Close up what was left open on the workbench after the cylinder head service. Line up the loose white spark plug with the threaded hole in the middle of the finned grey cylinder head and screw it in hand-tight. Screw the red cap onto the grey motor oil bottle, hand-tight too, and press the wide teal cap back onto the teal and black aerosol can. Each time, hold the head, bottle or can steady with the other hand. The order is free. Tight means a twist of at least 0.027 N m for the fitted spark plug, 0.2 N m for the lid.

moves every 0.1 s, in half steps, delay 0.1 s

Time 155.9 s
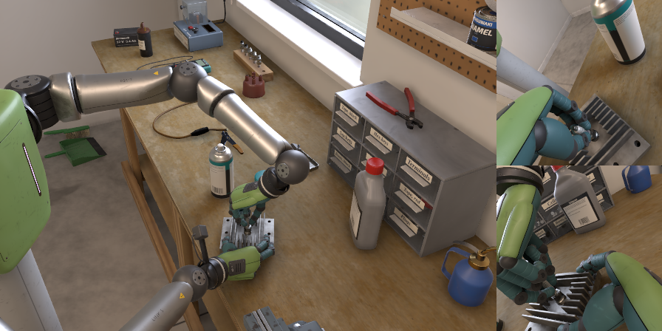C537 R495716453504541591600499496079t516501625i524595626m507595626r490543556l478542551e425685339 L497708464500600500596500471000t517462624i524447625m506447625r490457556l478459551e462637507

L500500500t499503500i500494500m501494500r500503505l501501503
Lt498506500i500490501m500491500r500502508l501502507
L500500500500486500500t498507500i500491500m500492500l500501504
L500500500500454500500i500495500r500500504
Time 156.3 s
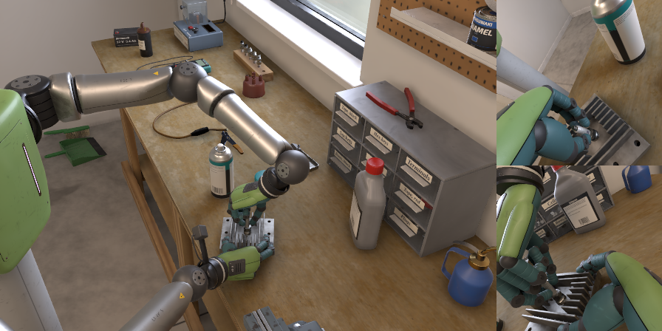C537 R495716453504541591600499496079t516501625i524595626m507595626r490543556l478542551e425685339 L497707464500600500596500472011t515466624i524440625m506440625r490460563l479460556e462637507

L500500502500424500500t500502500m500499500r500500502l500500502e488508540
L500500502500406500500l501501503e480504559
L500500500500396500500e472504575
L498500500498390500500r500500501e462502588
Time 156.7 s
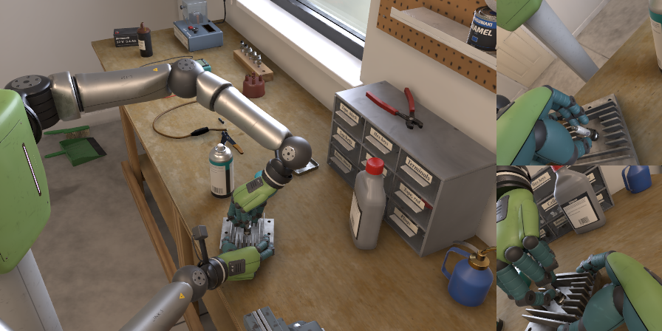C537 R495716453504541591600499496079t516501625i524595626m507595626r490543556l478542551e425685339 L497708464500600501595499531017t515469624i524437625m506438625r490459566l479461559e459639515

L498500500498392500500e455496591
L500498500498392500500e446492591
L500500500500390498500e442486587
L498500500500390498500e440478577
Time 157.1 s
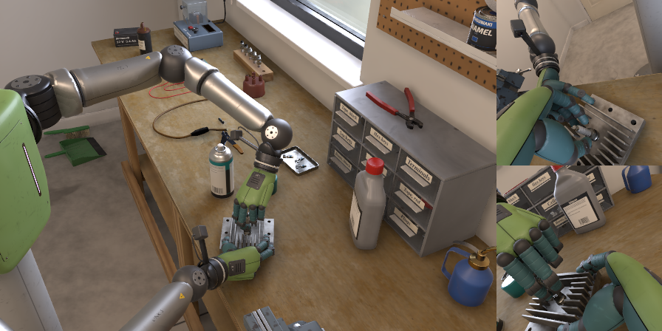C537 R495716453504541591600499496079t516501625i524595626m507595626r490543556l478542551e425685339 L497708465500600501551500586017t515469624i524437625m506438625r490459566l479461560e450638534

L498500498498398498500e448470560
L498500498498416498500e463466538
L498500498498432500500e479462519
L500500498500436500500
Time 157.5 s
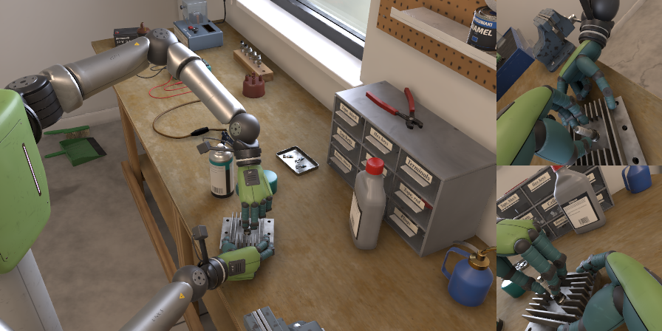C537 R495716453504541591600499496079t516501625i524595626m507595626r490543556l478542551e425685339 L497708465500600501473499596017t515469624i524437625m506438625r490459566l479461560e440632546

Rt499511500m499495499 L498500498500442500500
L498498498498448500500e496472499
L498500500500448500500e495502507
L500500500500448500500e495526511
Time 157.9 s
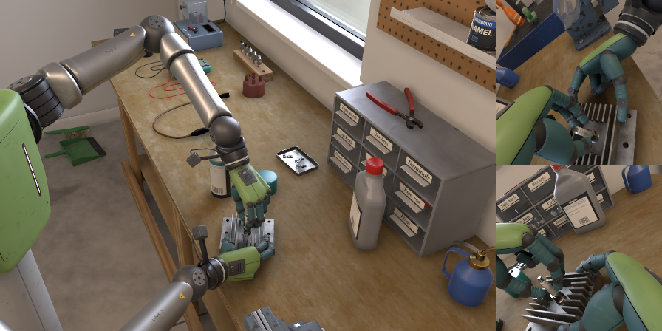C537 R495716453504541591600500496079t515501624i524595626m507595625r490543556l478542551e425685339 L497707464500600500436500577017t515469624i524437625m506438625r490459566l479461560e438623547

L502500500500440500500e499546510
L502500500500426500500e508546499
L502500502500414500500e523530480
L502500500500404500500e542514456
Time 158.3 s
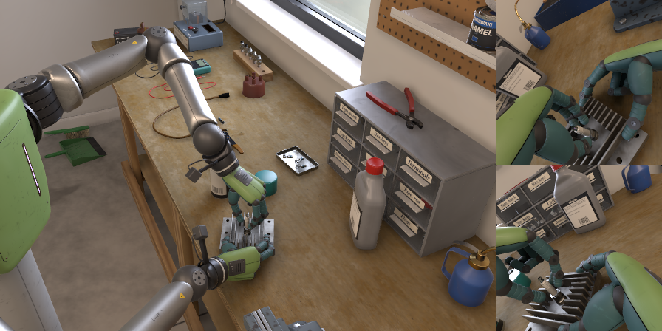C537 R495716453504541591600500496079t515501624i524595626m507595625r490543556l478542551e425684339 L496708465499600500407500536017t515469624i524437625m506438625r490459566l479461560e438631548

L502500500502394500500e555508435
L504500499502392500500e561508420
L502500500502388500500e560510412
L502500500502388502500e554514411
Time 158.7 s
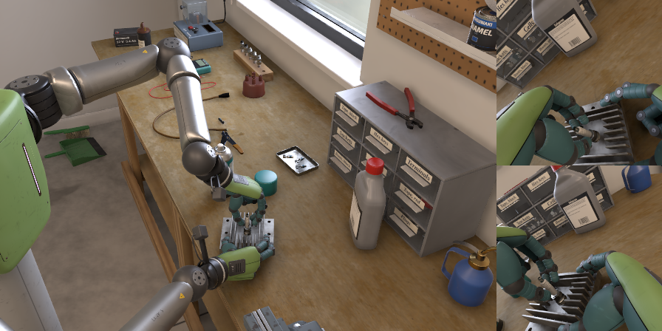C537 R495716453504541591600500496079t515501624i524595626m507595625r490543556l478542551e425684339 L497707465500600499409500460017t515469624i524437625m506438625r490459566l479461560e448634536

L500500500502390502500e544520415
L500502500502392502500e535510420
L500502498500394502500e531478421
L500502498500402502500i500501500e524454426
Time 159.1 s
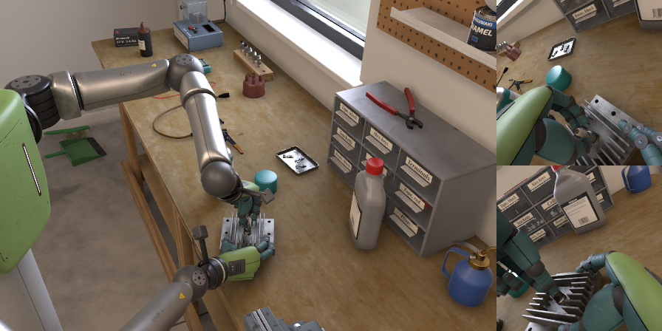C537 R495716453504541591600500496079t515501624i524595626m507595625r490543556l478542551e425684339 L497708465501600499469500405017t515469624i524437625m506438625r490459566l479461560e458637519

L500498500502418502500e513452439
L500498500500452502500e507470465
hold
hold
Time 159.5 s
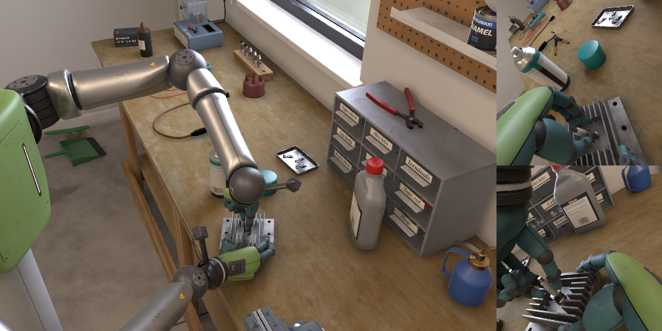C537 R495716453504541591600500496079t515501624i524595626m507595625r490543556l478542551e425684339 L497708464500600500517500401016t515469624i524438625m506438625r490459566l479461560e461629507

hold
L502500500500500500500t500496500i500504500m500505500
hold
L500500500i500505500m500505500
Lt500496500i500505500m500505500
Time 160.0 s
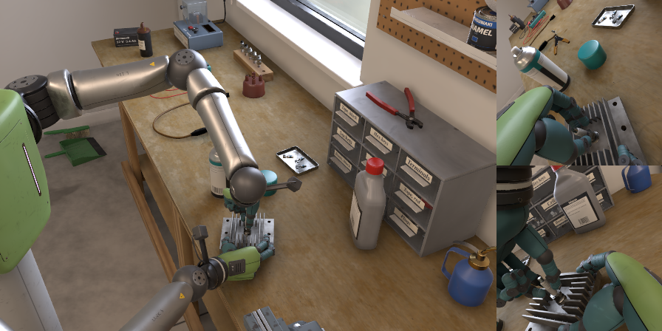C537 R495716453504541591600500496079t515501624i524595626m507595625r490543556l478542551e425684339 L497708464500600500517500401010t515466624i524441625m506441625r490459566l479461560e461629506

Li500505500m500505500
Lt500501500i500505500m500505500
Lt500499500i499501500m500501500
Lt500494498i499501499m500502498r500500499l500500499
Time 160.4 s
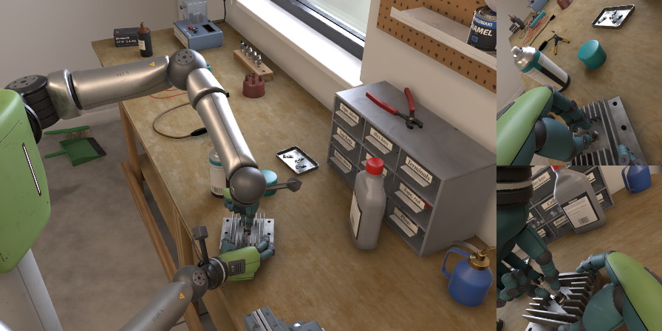C537 R495716453503541591600500496079t515501624i524595626m507595625r490543556l478542551e425684339 L497707464500600500517500401004t515465625i524446625m506445626r490459566l479461560e461629506

Lt501489497i499502498m500503497r500500497l500500497
Lt500492498i500501499m500503498l501500497
L500500502500518500500i500502500m500504499r500500497
L500500502500552500500t500492498i499503500r500500497l501499497
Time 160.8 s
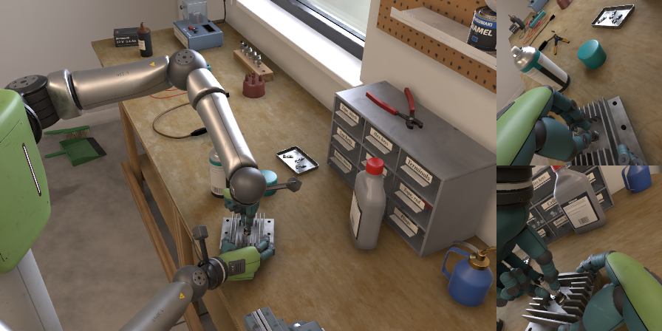C537 R495716453503541591600500496079t515501624i524595626m507595625r490543556l478542551e425684339 L497708464500600500515500401002t515464624i524447624m506446625r490460564l479461557e461629506

L500500502500580500500i499503499m499504498e488474530
L498500500500598500500t500491497m499504498r500500497e482468543
L498500500500608500500t500489497m500504498r500500497l500500498e476470558
L498500500500610500500t500488496i499503499m500505498l500500498e468476569
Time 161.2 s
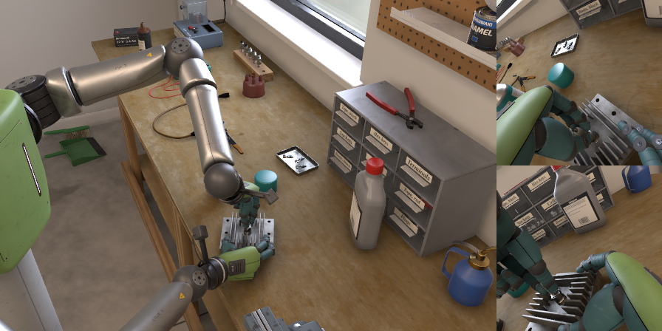C537 R495716453503541591600500496079t515501624i524595626m507595625r490543556l478542551e425684339 L497707464500600500454500411002t516464624i523448625m506447625r490460560l479460554e459624513

L498500500498608500500t500488496r500499497l500500498e462494584
Rt501511501m498495500 L498500500498608500500i499504498l500499498e452514598
L498500500498610498500e444524601
L498500500498608498500e439526594
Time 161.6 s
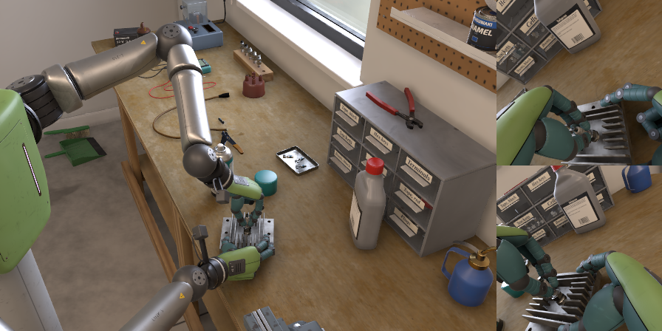C537 R495716453503541591600500496079t515501624i524595626m507595625r490543556l478542551e425685339 L497708464499600500403499474001t516463624i523447625m506446625r490459557l479460552e451622530

L500500500498602498500m500506497r500499499l500499499
L500500502498588498500
L500500500498580500500
L500500500498570500500t498490497r499499499e487476508
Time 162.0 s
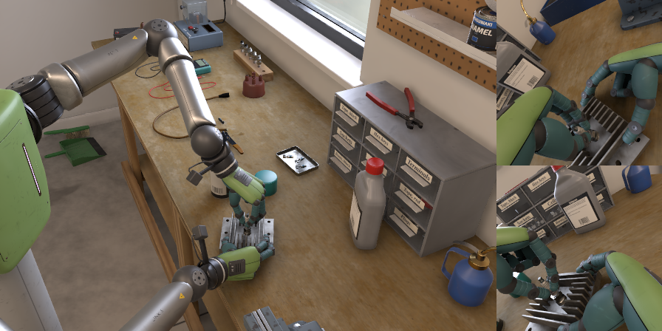C537 R495716453503541591600499496079t515501625i524595626m506595625r490543556l478542551e425685339 L497708464500600501410500544001t517463624i523447625m507446626r490458556l478458551e440625545

L500498500498558500500
L502498500500550500500
L502498500500550498500e497524508
L502498502500552498500t498492497i500503499m499505497e494552517
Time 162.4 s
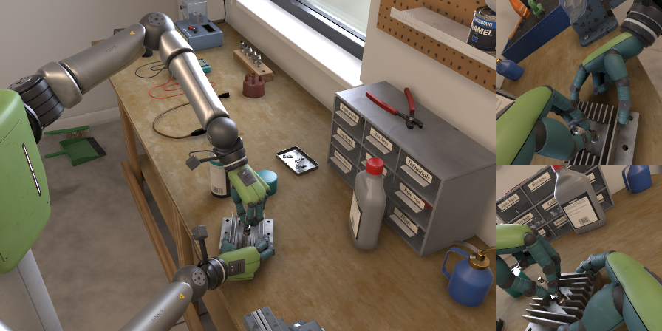C537 R495716453504541591600499496079t515501625i524595626m506595625r490543556l478542551e424685339 L497708464500600501438499578001t516463624i523447624m507446626r490457556l478458551e439621546

L503498504500556500500
L502500502500562500500t498491497m499506497
L502498500498564500500t498490497i499504499
L502498500500576500500
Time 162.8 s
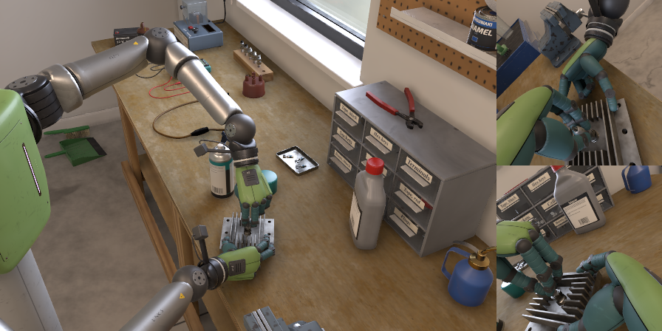C537 R495716453504541591600499496079t516501625i524595626m506595625r490543556l478542551e425685339 L497708465500600500476500597001t516462624i524447625m506446625r490457556l478458551e439632547

L502498500500596500500m500507497e545528449
Rt499512500 L502498500500608500500t498489496i499504499e555518431
L502498500500610500500e559514419
L502500500500612500500e556510409
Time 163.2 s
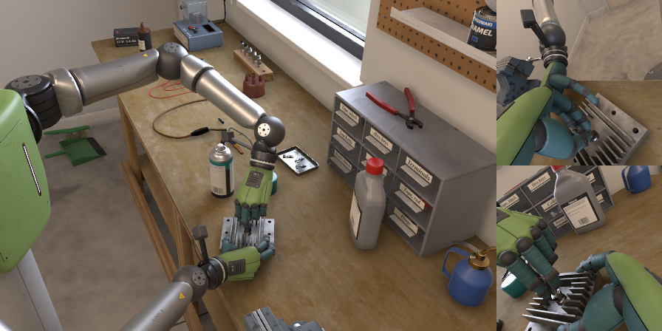C537 R495716453504541591600499496079t515501625i524595626m506595625r490543556l478542551e424685339 L497708465500600500546500589000t516462624i524448625m506446626r490457556l478458551e447638538

L502500500502612500500e551506406
L502498500504610499500e541500409
L500498500504610499500e534494416
L500498500502602500500e524490430
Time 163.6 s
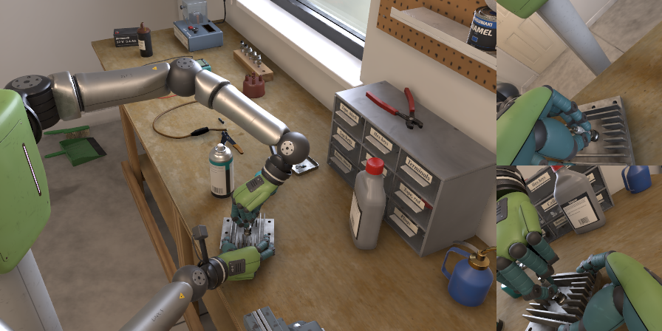C537 R495716453504541591600500496079t515502624i524595626m506596625r490543556l478542551e424685339 L497708464500600499597500525000t516462624i524448625m506446626r490457556l478458551e458640519

L500498500502588500500e517490447
L502498500504560499500
L502498502504526499500
L500498502t498490497
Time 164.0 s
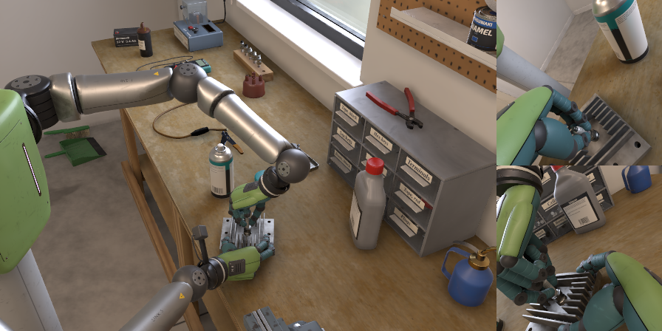C537 R495716453504541591600500496079t515502624i524595626m506596625r490543556l478542551e425685339 L497708464500600499596500471000t516462624i524448625m506446626r490457556l478458551e462638508

Lt497492497i499503499
Lt498492497m500506497
Lt499496499i500501500m500503499
L502500500t501500500i500499500m500499500
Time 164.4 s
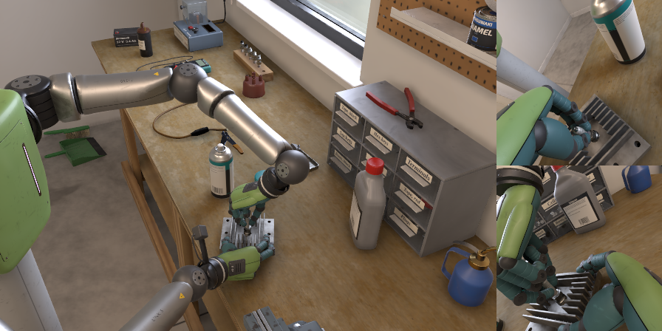C537 R495716453504541591600500496079t515502624i524595626m506596625r490543556l478542551e425685339 L497708464500600500596500470001t515463624i524449625m507446626r490457556l478458551e462638508

Lt500501500
L500502500500498500500t500501500i500498500m500498500
L500500502500474500500t500502500i500497500m500498500
L500500502500442500500t500504500i500495500m500496500
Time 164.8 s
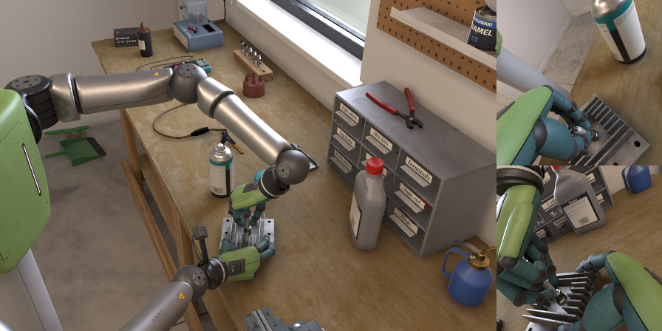C537 R495716453504541591600500496079t515502624i524595626m506596625r490543556l478542551e425685339 L497708464500600500596500473004t516464624i524447625m506444626r490457556l478458551e462638507

L500502500500416500500t500505500i500490500m500493499r500500503l500501504e487506546
L500502500500400500500t499503500i500493500r500501504l500501503e477502564
L500500500500392500500m500497499r500502507l501502506e467502582
L498500500498390500500r500501504l500500503e459500591
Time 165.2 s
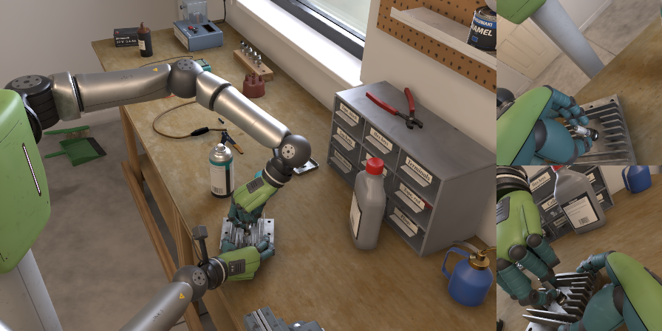C537 R495716453504541591600500496079t515502624i524595626m506596625r490543556l478542551e425685339 L497708464500600501593500538016t515469624i524438625m506437625r490458559l478459554e459640517

L498498500498390500500m500501500r500499504l500499503e451494594
L498498500498390500500r500500502l500500502e444490591
L498500498500388498500r500500502e442484585
L500500498500390498500e444476571
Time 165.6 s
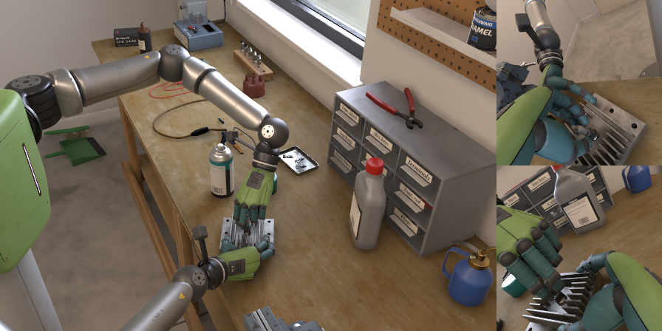C537 R495716453504541591600500496079t515502624i524595626m506596625r490543556l478542551e425685339 L497708465500600501534499594016t515469624i524438625m506437625r490459564l478460558e449639536

L500498498498404498500r500501501l501500501e455470551
L498500498498422498500r500501501l501500501e470458529
L498500498498436500500e483450511
L498500498498440500500r500500501l500501501
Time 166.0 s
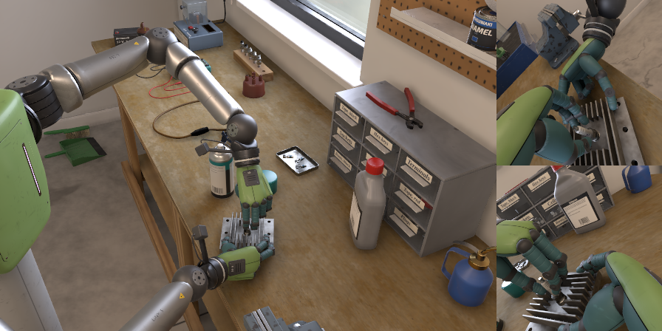C537 R495716453504541591600500496079t515502624i524595626m506596625r490543556l478542551e425685339 L497708465500600501468499595016t515469624i524438625m506438625r490460565l479460559e440632547

L498500500500444500500e495456497
L498500498500448500500e496482501
L500500498500450500500e495512507
L500500500500446500500e495534511
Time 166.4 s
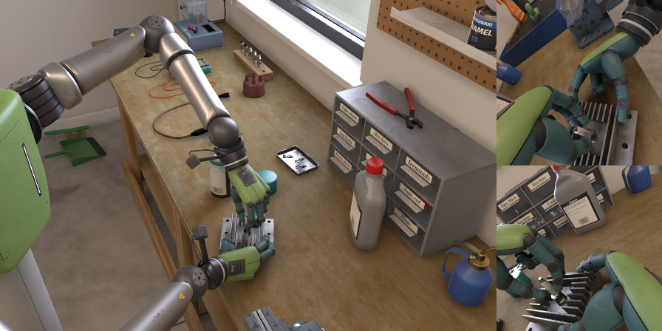C537 R495716453503541591600500496079t515502624i524595626m506596625r490543556l478542551e425685339 L496708464500600500433500574016t515469624i524438625m506438625r490460566l478461560e438624547

L502500500500434500500e501552508
L504500501500420500500e511550494
L504500501500410500500e529530474
L502500500500400500500e547514449
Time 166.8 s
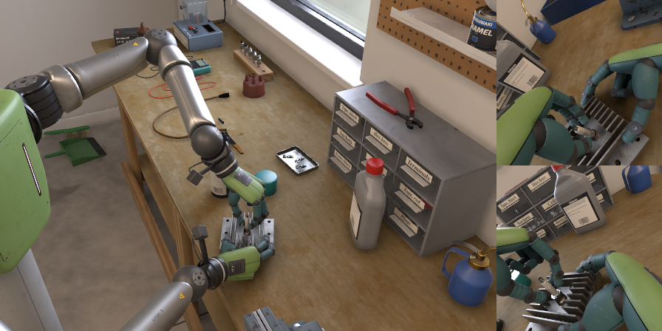C537 R495716453504541591600500496079t515502624i524595626m506596625r490543556l478542551e425685339 L497708465500600500405500530016t515469624i524438625m506438625r490460566l478461560e439633548

L502500500502392500500e558508429
L502500500502390500500e561510418
L502500500502390502500e556514413
L502502500502392502500e548518414
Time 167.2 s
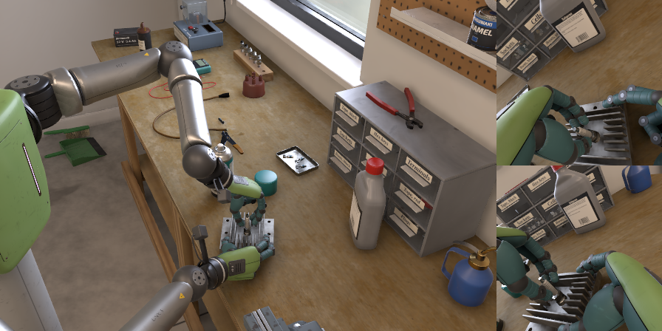C537 R495716453504541591600500496079t515502624i524595626m506596625r490543556l478542551e425685339 L497708465501600499412500452016t515469624i524438625m506438625r490460566l478461560e450636535

Rt501511501i499494501m499495501 L500502498502390502500e541520417
L498502498502390502500e535498418
L500500500500396502500e527466423
L502500500500406502500e520450432
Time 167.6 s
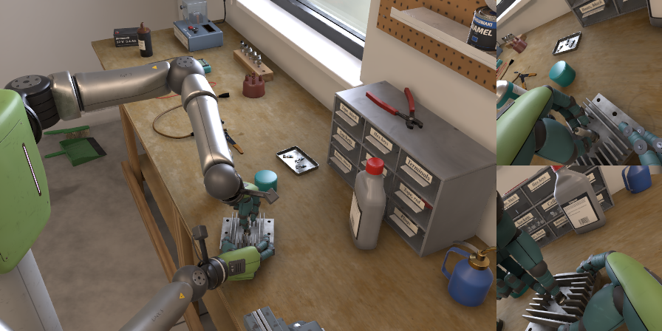C537 R495716453504541591600499496079t515501625i523595626m506595625r490543556l478542551e425685339 L497708464501600500475500403016t515469624i524438625m506438625r490460566l478461560e459638517

L502498500500428502500e513456448
L500498500500466502500e504478475
hold
L500500500500500500500
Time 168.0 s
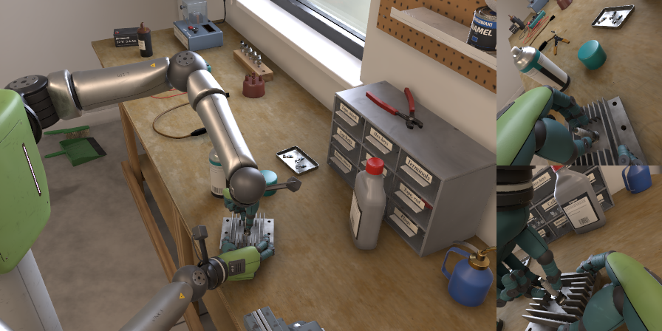C537 R495716453504541591600499496079t515501625i523595626m506595625r490543556l478542551e425685339 L497708465500600500517500401016t515469624i524438625m506438625r490460566l478461560e461630507

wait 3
L500502500
hold
L500502500
hold
hold
Lt500497500i500501500m500502500
Lt500495500i500504500m500504500
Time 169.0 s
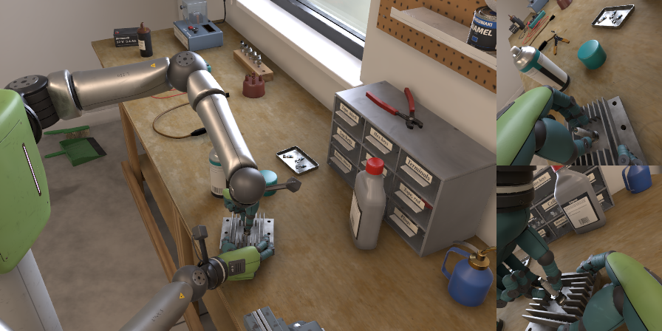C537 R495716453504541591600499496079t515501625i523595626m506595625r490543556l478542551e425685339 L497708464500600500517500401016t515469624i524438625m506438625r490460566l478461560e461630507

Lt500495500m500504500
Lt500495500i500504500m500505500
Lt500500499i500505500m500505500
Lt500501499m500505500
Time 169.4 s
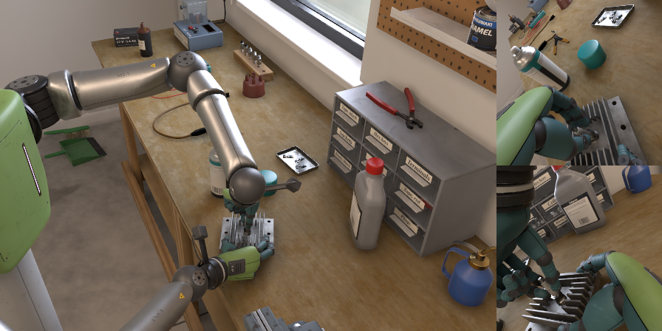C537 R495716453504541591600499496079t515501625i523595626m506595625r490543556l478542551e425685339 L497708464500600500517500401007t515465625i524442625m506443625r490460566l478461560e461630507

Li500505500m500505500
Li500505500m500499500
Lt501494499i499502499m500502498r500500499l501500499
Rt499511500 Lt501489497i498502498m499504497r500500497l501500497
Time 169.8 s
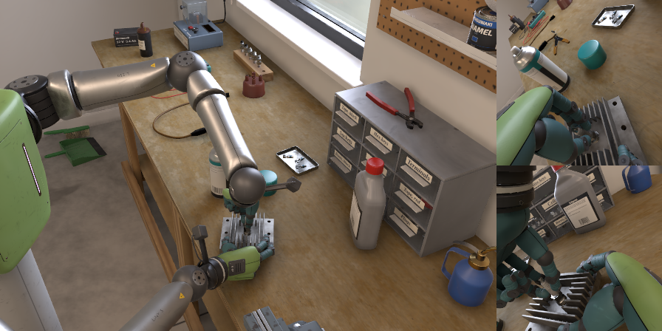C537 R495716453504541591600499496079t515501625i523595626m506595625r490543556l478542551e425685339 L497708465500600500517500401005t515466624i524448626m507445626r490460566l478461560e461630507

L502500500500502500500t501489497i499502498m499505498
L500500500500524500500t501489496i499504498m499506497r500500497
L500500500500552500500t501487496i499505498m500507497r500500497l501499497
L500500502500578500500e488474530
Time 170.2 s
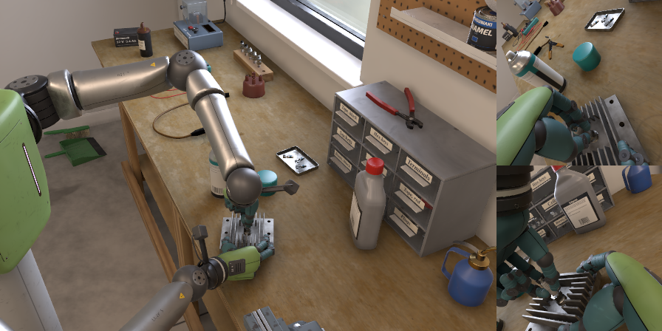C537 R495716453504541591600499496079t515501624i523595626m506595625r490543556l478542551e425685339 L497708464500600500509500400001t515463624i523448624m506446625r490460563l479461557e461630508

L500500500500596500500t500486495i499505498r500500497e482468545
L500500500500606500500t500484494i499506498m499508496r500499497l500500498e474472558
L498500500500604500500t500482493i498507497m499509496l500500498e469478567
L498500500500592500500r500499497l500500498e467484565
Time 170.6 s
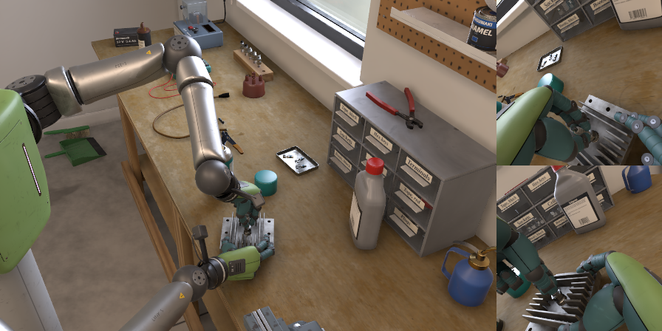C537 R495716453504541591600499496079t515502624i523596626m506596625r490543556l478542551e425685339 L497708464500600500436500423000t516463624i524449624m506447625r490459559l479460554e458624517

L498500500500574500500t501481493i498507497m500509496l500499498e470490557
L500500500498540500500r500499498e481494535
L500500502498514500500
hold
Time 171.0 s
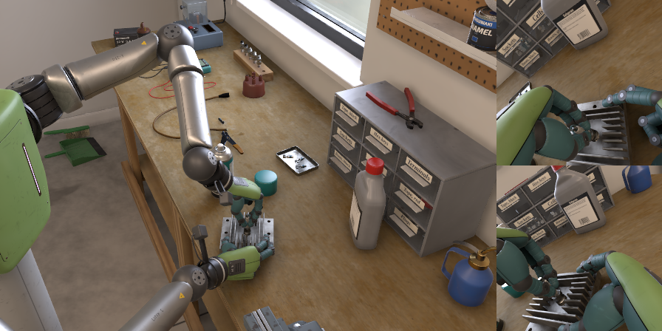C537 R495716453504541591600499496079t515502624i523595626m506595625r490543556l478542551e425685339 L497708464500600500409500458000t518461624i524448625m506448625r490458557l478459551e452622528

Lr499499499l500499500
L502500500500502500500
L500500500500526500500e488512526
L500500500498552500500e472522555
L500500500498564498500
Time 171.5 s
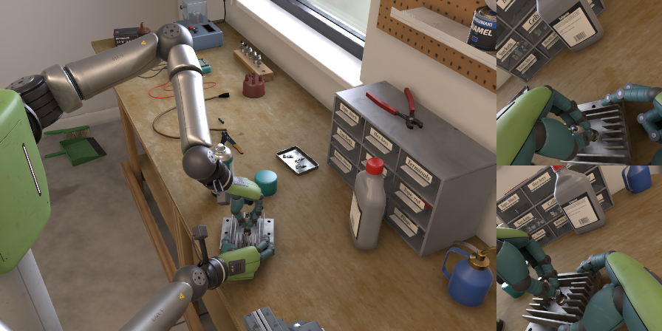C537 R495716453504541591600499496079t515502624i523595626m506595625r490543556l478542551e425685339 L497708464500600500406500466000t519461624i524447625m506448625r489457556l478458551e451623530

L500498500500566498500
L500498500500544500500e475512536
hold
hold
